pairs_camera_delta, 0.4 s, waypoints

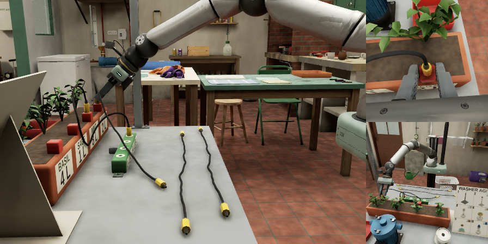R -272 -86 1111, -70 70 16, -3 -24 97, 26. Base. Camera 316, -1 -97 -24

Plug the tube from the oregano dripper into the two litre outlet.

position x=+36 y=-41 z=-16 rotation rx=-2.6 ry=+3.8 rz=-4.3 | base forward=+0 left=+1 turn_left=+0.0
